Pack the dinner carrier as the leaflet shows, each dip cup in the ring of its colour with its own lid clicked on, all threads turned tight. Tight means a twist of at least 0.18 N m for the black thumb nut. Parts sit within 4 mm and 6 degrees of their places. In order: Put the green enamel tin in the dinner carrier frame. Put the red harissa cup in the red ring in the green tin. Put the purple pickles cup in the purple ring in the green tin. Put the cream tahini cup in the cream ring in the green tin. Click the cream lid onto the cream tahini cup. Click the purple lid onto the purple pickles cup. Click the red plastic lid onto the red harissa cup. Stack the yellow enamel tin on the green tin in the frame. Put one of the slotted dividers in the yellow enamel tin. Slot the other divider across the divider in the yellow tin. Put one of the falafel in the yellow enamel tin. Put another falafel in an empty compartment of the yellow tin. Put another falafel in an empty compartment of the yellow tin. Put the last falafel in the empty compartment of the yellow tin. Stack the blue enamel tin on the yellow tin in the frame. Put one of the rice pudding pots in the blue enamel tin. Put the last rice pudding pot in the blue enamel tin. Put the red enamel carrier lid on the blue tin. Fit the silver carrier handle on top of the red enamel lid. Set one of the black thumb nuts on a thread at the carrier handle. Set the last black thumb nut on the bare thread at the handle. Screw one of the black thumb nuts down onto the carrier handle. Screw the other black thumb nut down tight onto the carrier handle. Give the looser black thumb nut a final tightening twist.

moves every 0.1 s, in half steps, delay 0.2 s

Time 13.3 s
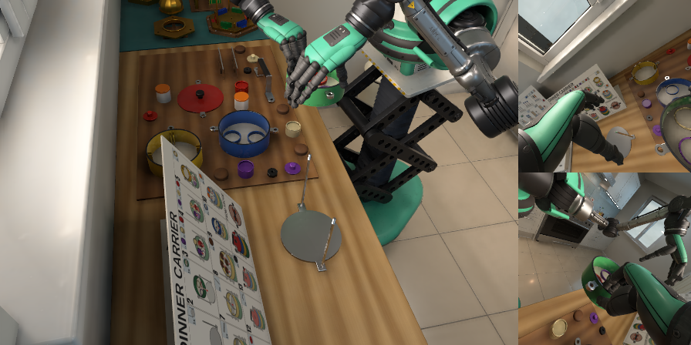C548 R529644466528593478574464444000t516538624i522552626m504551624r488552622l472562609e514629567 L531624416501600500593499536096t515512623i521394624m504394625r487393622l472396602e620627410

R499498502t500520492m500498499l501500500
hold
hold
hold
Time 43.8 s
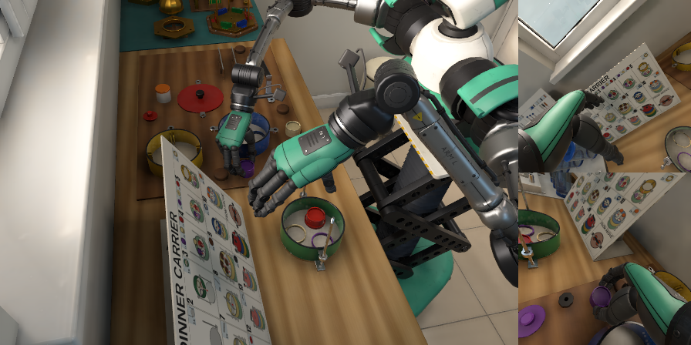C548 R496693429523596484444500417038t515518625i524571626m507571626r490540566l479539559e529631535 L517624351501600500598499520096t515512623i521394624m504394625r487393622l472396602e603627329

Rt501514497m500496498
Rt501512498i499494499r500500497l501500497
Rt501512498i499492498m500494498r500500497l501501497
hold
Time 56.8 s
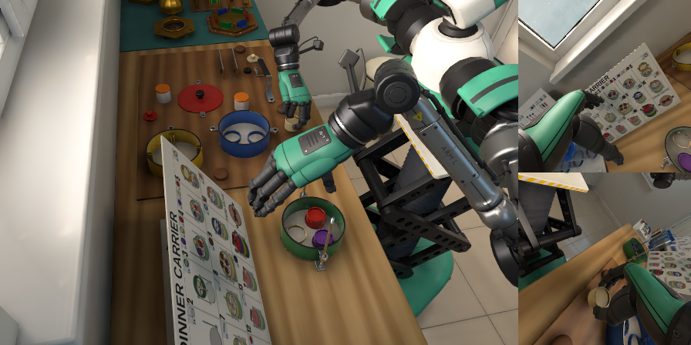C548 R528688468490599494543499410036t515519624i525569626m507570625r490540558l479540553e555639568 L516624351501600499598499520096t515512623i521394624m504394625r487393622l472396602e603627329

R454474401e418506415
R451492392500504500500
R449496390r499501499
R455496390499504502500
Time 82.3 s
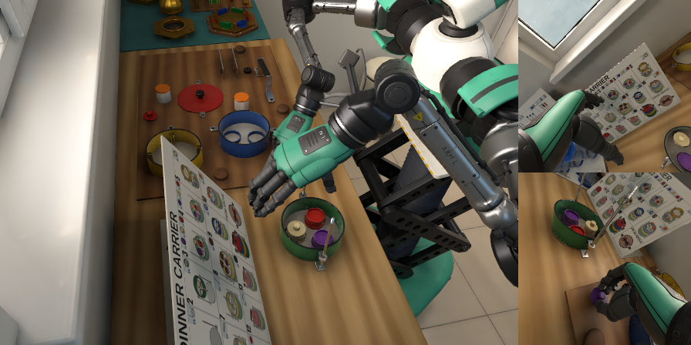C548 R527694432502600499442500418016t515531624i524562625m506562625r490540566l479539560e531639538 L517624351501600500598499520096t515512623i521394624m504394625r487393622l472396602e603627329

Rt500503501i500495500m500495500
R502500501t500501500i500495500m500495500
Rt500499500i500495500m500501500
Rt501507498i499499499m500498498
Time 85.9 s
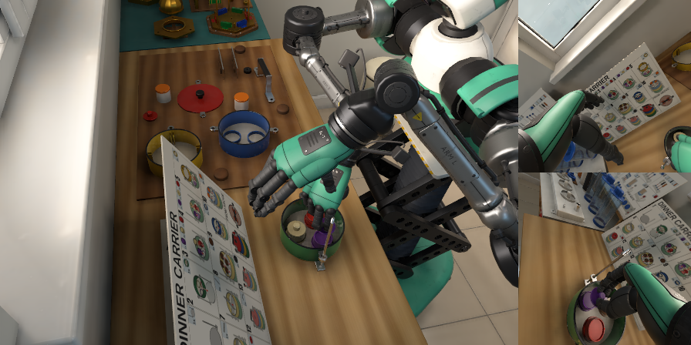C548 R541679376502600499449500414008t515534624i524557625m506556625r490543556l478541551e529629481 L516624351501600499598499520096t515512623i521394624m504394625r487393622l472396602e603627329

hold
R500506500498500506500
R501514498496500512500
R504524498495500521500e502516497
R507528500494502525500e504530495
R506528502495502524500e504534495
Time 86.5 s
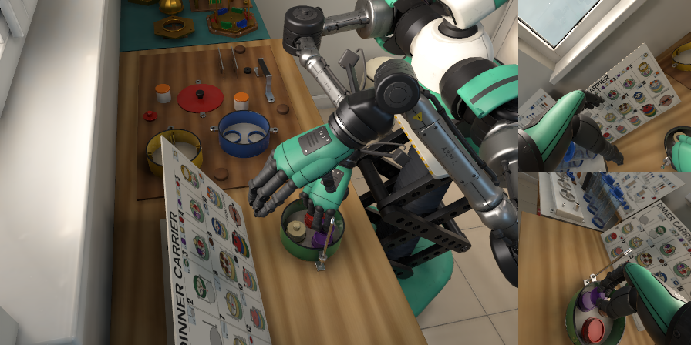C548 R541680376498600498449497414008t515534624i524557625m506556625r490543556l478541551e529629481 L516624351501600500598499520096t515512623i521394624m504394625r487393622l472396602e603627329

R506522502495500516500e502530497
R504516501498500509500e503526500
R503510500499500504500e503524500
R504506501e503524500
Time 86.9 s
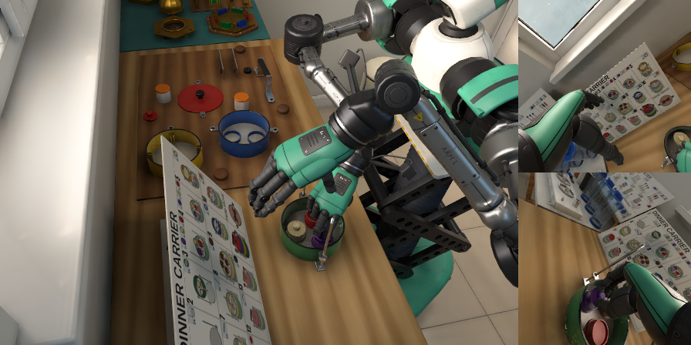C548 R541685376484599494450487415008t515534624i524557625m506556625r490543556l478541551e530635481 L517624351501600499598499520096t515512623i521394624m504394625r487393622l472396602e603627329

R508504503e503522502
R508500503e503522502
R506500502501500498500e504520501
R500502500502500494500
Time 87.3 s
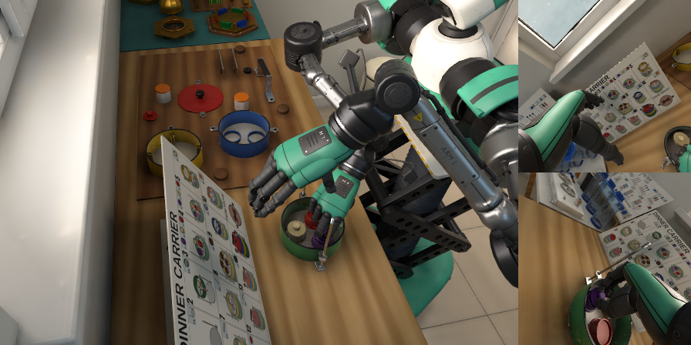C548 R542687376482598494450485415008t515534624i524557625m506556625r490543556l478541551e531640481 L517624351501600500598499520096t515512623i521394624m504394625r487393622l472396602e603627329

R496502499502500487500
R491504498505500476500e496496505
R490504497506498472500e496494505
R491502498505500476500e498496503
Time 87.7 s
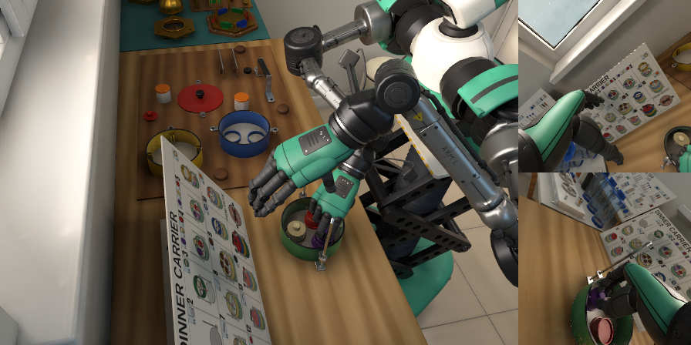C548 R543687376484599494450487414008t515534624i524557625m506556625r490543556l478541551e531643481 L517624351501600500598499520096t515512623i521394624m504394625r487393622l472396602e603627329

R494504498503500485500
R497512500
R497520500
R499526502
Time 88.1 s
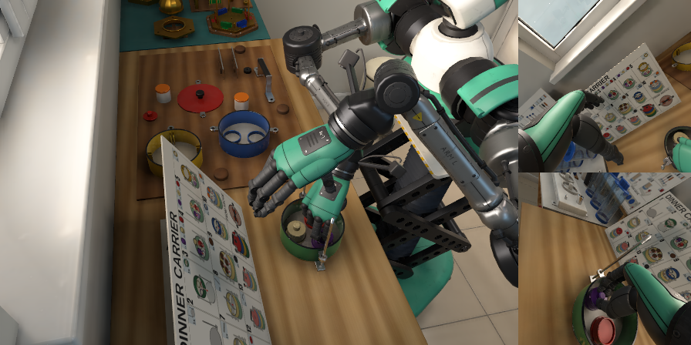C548 R542688376501600498449499414008t515534624i524557625m506556625r490543556l478541551e531642482 L516624351501600499598499520096t515512623i521394624m504394625r487393622l472396602e603627329

R499530502
Rt501514495
R497530500
hold
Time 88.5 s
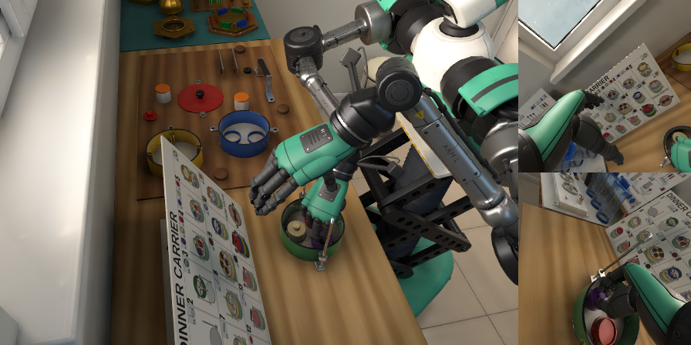C548 R542689376502600498449499414008t515534624i524557625m506556625r490543556l478541551e531643482 L517624351501600499598500520096t515512623i521394624m504394625r487393622l472396602e603627329

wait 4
R499514502t501508498i499497499m500497499
R500502500t499500500i500499500m500499500
R500500500t500499500i500501500m500501500
Rt500498500i500502500m500502500
Rt500498500i500503500m500503500
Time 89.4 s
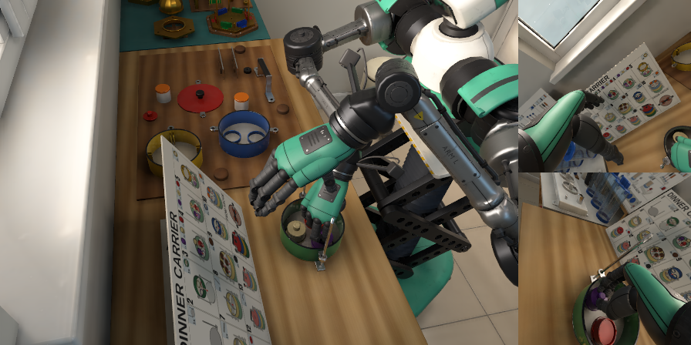C548 R542689376502600498449500414008t515533624i523557625m506556625r490543556l478541551e531643481 L517624351501600499598499520096t515512623i521394624m504394625r487393622l472396602e603627329

Rt500497500i500503500m500503500
Rt500496500i500504500m500504500
R500498500t500496500
R500476500498500499500t500496500i500502500m500501500
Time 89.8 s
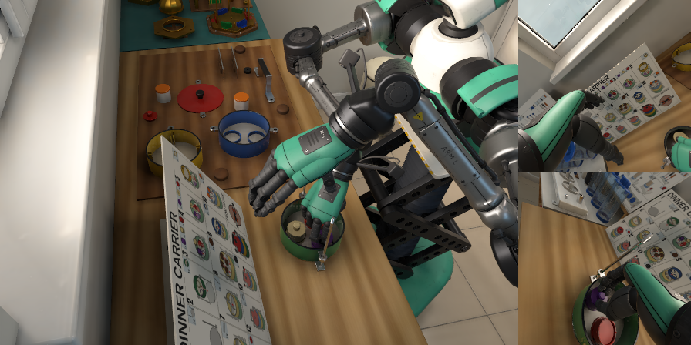C548 R542689376502600499449500414013t515531624i524559625m506559625r490543556l478541551e531643481 L517624351501600499598499520096t515512623i521394624m504394625r487393622l472396602e603627329

R495454504t500501500m500501500r500500501e494472505
R471446523497506500500i500502500m500502500r500499502l500499504e485460524
R444456546500514500500r500498506l500499503e480466545
R423476565500520500500m500502500r500499504l501498506e478484561
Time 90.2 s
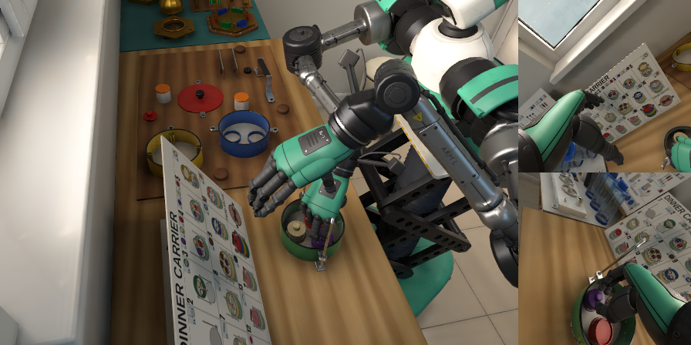C548 R541685376503600498449499414020t515527624i524562625m506561625r490543556l478541551e530641482 L516624351501600500598499520096t515512623i521394624m504394625r487393622l472396602e603627329

R416492570501522498500r500497504l501499504e481496566
R412500572501522498500r500498503l500500503e485500568
R413500570501522498500r500499503l500500502e490500564
R412500572502522501500r500500502e493498564
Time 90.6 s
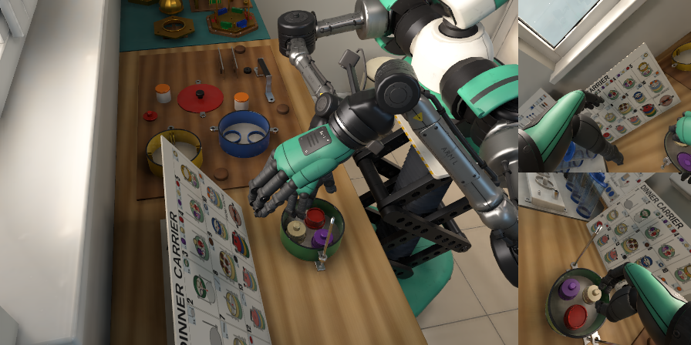C548 R528679387502600497439499421020t515529624i524564625m506564625r490541561l479539557e526637493 L516624351501600500598499520096t515512623i521394624m504394625r487393622l472396602e603627329

R412500572502522501500r500500502
R412500572502520501500r500500502l501500501
R413500570501522498500r500501501
R415500572501522498500r500501501
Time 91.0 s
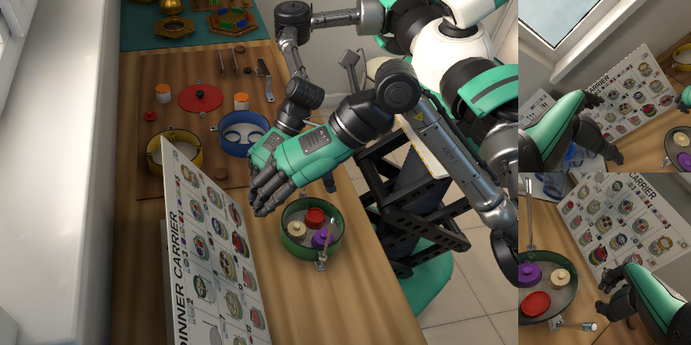C548 R510679401502600497428500431020t515529624i524564625m506564625r490539564l478539559e525636506 L517624351501600500598499520096t515512623i521394624m504394625r487393622l472396602e603627329

R415500574500522500500e503494547
R417500575502522501500
R417498575502524501500
R419500577501524498500
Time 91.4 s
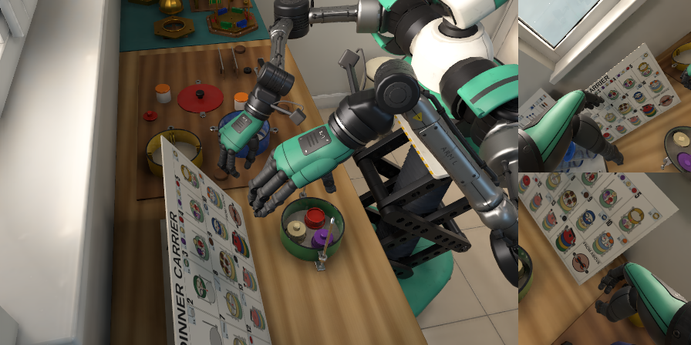C548 R493679415502600498419500442020t515529624i524564625m506564625r490540566l479539560e525637516 L516624351501600500598499520096t515512623i521394624m504394625r487393622l472396602e603627329

R417500578500522500500
R419500579500522500500e506494532
R422498582502524501500
R424498583502526501500
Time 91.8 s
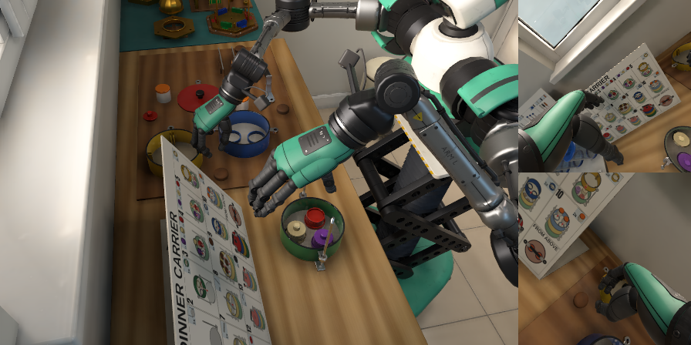C548 R476679430502600498410501456020t515529624i524564625m506564625r490540566l479539560e526636523 L517624351501600500598499520096t515512623i521394624m504394625r487393622l472396602e603627329

R427500583500524500500
R425500584501524498500
R427500585503524500500
R429498587502526501500e501490508
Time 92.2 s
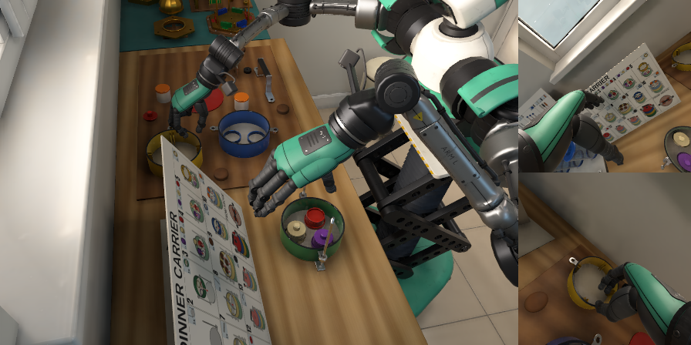C548 R462679444502600498405501470020t515529624i524564625m506564625r490540566l479539560e527636529 L517624351501600500598499520096t515512623i521394624m504394625r487393622l472396602e603627329

R429500587502526501500e501490506
R429498587500526500500e498492499
R430500585500524500500e496496489
R430498585502524501500
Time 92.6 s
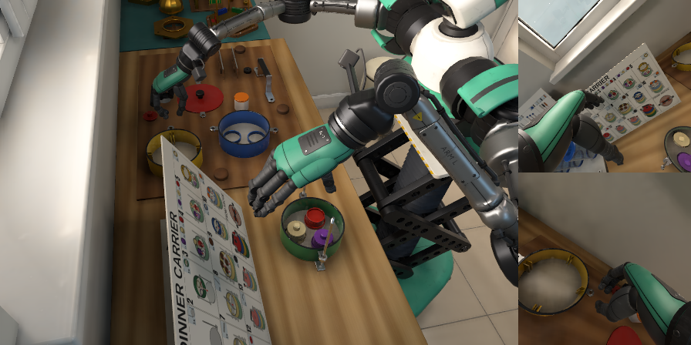C548 R445679464502600498401502489020t515529624i524564625m506564625r490540566l479539560e528634530 L516624351501600499598499520096t515512623i521394624m504394625r487393622l472396602e603627329

R433502580502524501500
R454520558502518501500
R475532531
R490530510502502501500
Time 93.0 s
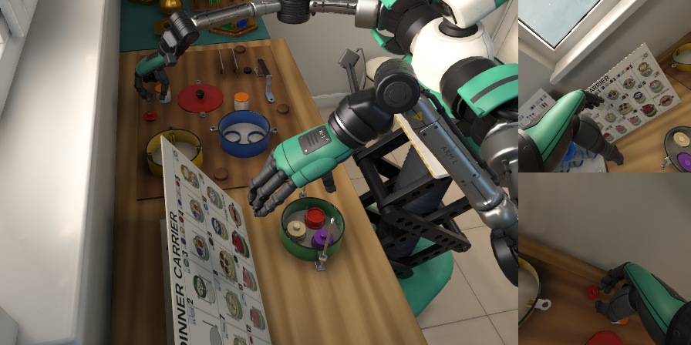C548 R431679481503600498400503505020t515529624i524564625m506564625r490540566l479539560e527634527 L516624351501600499598499520096t515512623i521394624m504394625r487393622l472396602e603627329

hold
hold
hold
hold
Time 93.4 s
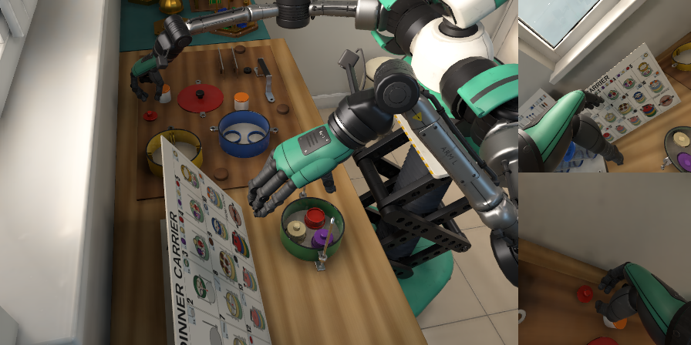C548 R427684485502600499400502509020t515529624i524564625m506564625r490540566l479539560e526635525 L516624351501600499598499520096t515512623i521394624m504394625r487393622l472396602e603627329

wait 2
R496504482499498502500t500498500i500502500m500502500
R492514467498496503500
R493532470498496503500
R497544488
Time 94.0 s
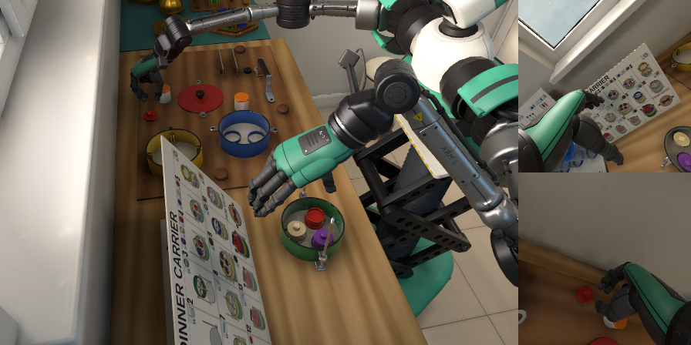C548 R427685484502600498400502509020t515529624i524564625m506564625r490540566l479539560e526636524 L516624351501600499598499520096t515512623i521394624m504394625r487393622l472396602e603627329

R501544498
R502534501
R502518501
hold
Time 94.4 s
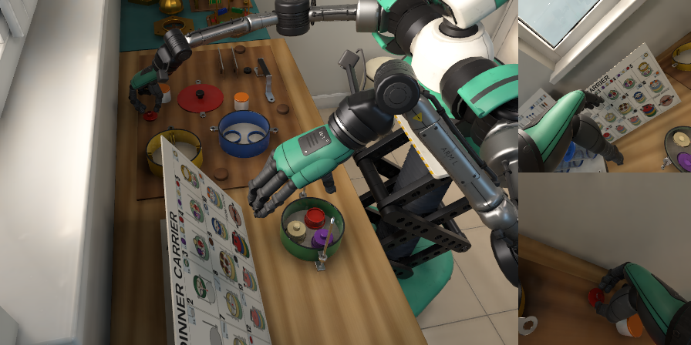C548 R426691480501600498400501507024t515527624i524566625m506566625r490540566l479539560e526639521 L516624351501600500598499520096t515512623i521394624m504394625r487393622l472396602e603627329

hold
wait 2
Rt500504500i500496500m500496500
hold
Ri500496500m500496500
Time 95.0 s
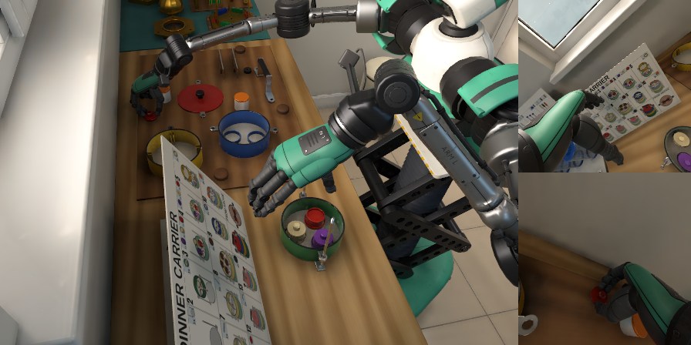C548 R426694480500600497400501507024t515527624i524566625m506566625r490540566l479539560e526640521 L516624351501600499598499520096t515512623i521394624m504394625r487393622l472396602e603627329

Rt500503500i500496500m500496500
R500500500t500503500i500496500m500496500
Ri500496500m500496500
Rt500503500i500495500m500496500
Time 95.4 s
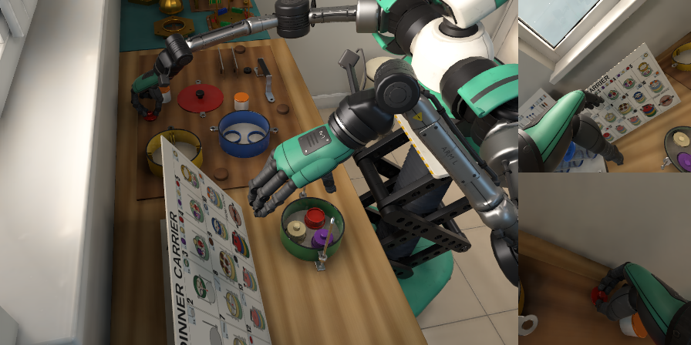C548 R426694480500600497400501507015t515531624i524561625m506561625r490540566l479539560e526640521 L516624351501600500598499520096t515512623i521394624m504394625r487393622l472396602e603627329

Rt500499500i500497500m500495500
Rt500504499i499499499m500499499
Rt501510497i499497498m500498498r500500498l500500498
Rt501516495i499496498m500496497r500500497
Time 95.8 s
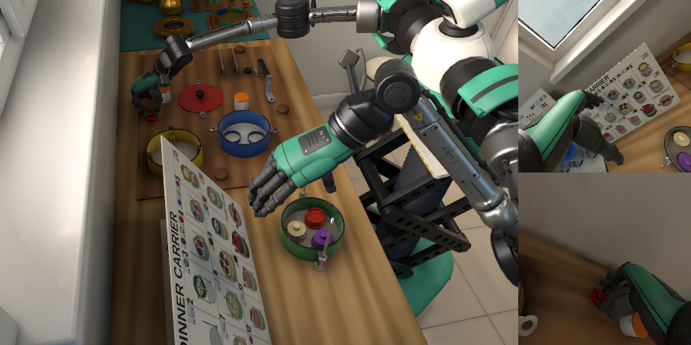C548 R426694480500600497400501507010t515532624i524557626m506557626r490540566l479539560e526640520 L517624351501600499598499520096t515512623i521394624m504394625r487393622l472396602e603627329

Rt501514496i499494498l501500497
Rm500494497r500500497
Ri499493498r500500497l501500498
Rl500500498
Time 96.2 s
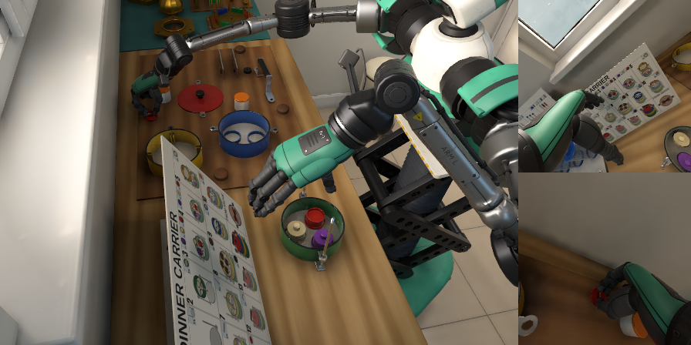C548 R426695480500600497400501507008t515535624i524558625m506558625r490540563l479540557e526640520 L517624351501600499598499520096t515512623i521394624m504394625r487393622l472396602e603627329

Rt501512496r500500497l500500498
hold
R500494500r500501497l500501498
R500476500
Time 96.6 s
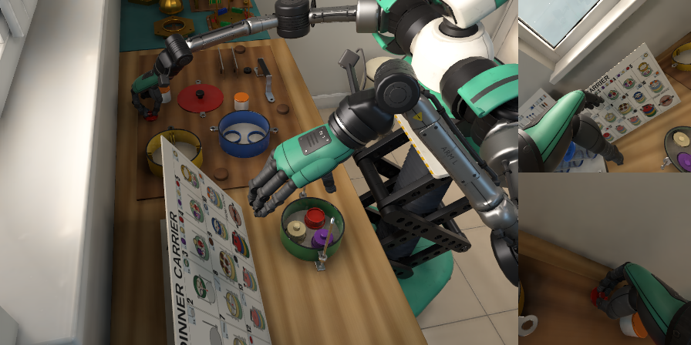C548 R426695480500600497400501507008t515535624i524557625m507558625r490540560l479540555e526640520 L516624351501600499598499520096t515512623i521394624m504394625r487393622l472396602e603627329

R500450500
R502420501r499501499l500501498e497462510
R503404500e497454508
R500410500
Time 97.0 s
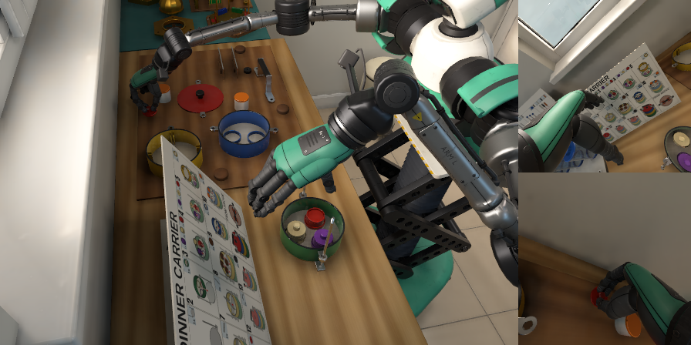C548 R426688480500600497400501507008t515535624i524557625m507558625r490541558l479541553e526639521 L516624351501600500598499520096t515512623i521394624m504394625r487393622l472396602e603627329

R500432500r500501499
R500464500
hold
Rr500502499
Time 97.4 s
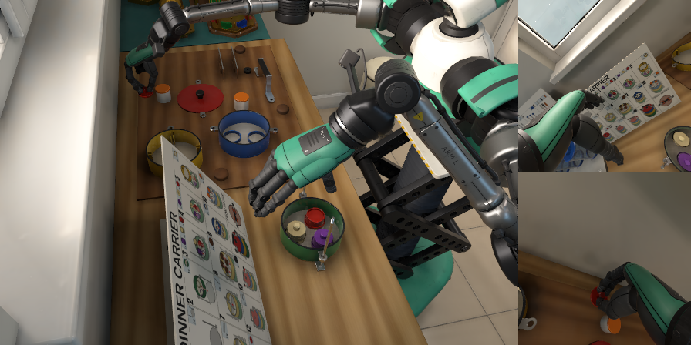C548 R426672480500600497400500507008t515535624i524557625m507558625r490542557l478541551e525631522 L517624351501600500598499520096t515512623i521394624m504394625r487393622l472396602e603627329

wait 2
B498502500
B494508500
B487517499
B479526499
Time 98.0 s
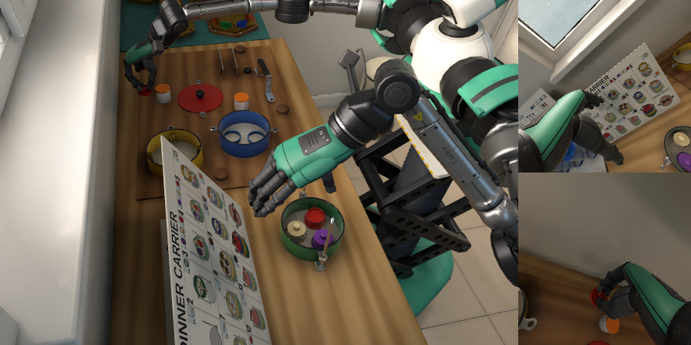C548 R426672480500600497400501507008t515535624i524557625m507558625r490543556l478541551e526630521 L517624351501600499598499520096t515512623i521394624m504394625r487393622l472396602e603627329

B473533499
B469538499
B467540499
B467540498
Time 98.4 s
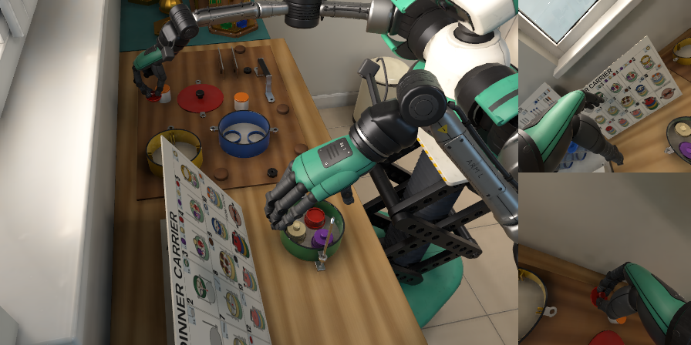C548 R433673475501600497400501507008t515535624i524557625m507558625r490543556l478541551e535630514 L523624345501600499598499520096t515512623i521394624m504394625r487393622l472396602e612627322

B469538499
B472534499
B477528499
B484520499
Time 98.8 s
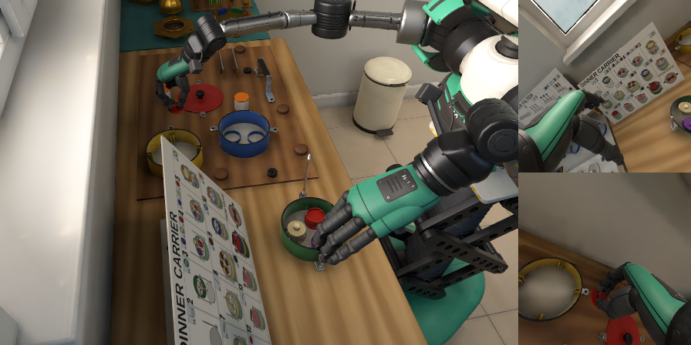C548 R450672462500600498400500508008t515535624i524557625m507558625r490543556l478541551e551630502 L539624332501600500598499519096t515512623i521394624m504394625r487393622l472396602e627627309

B491511499
hold
hold
Rt502512496m499494498
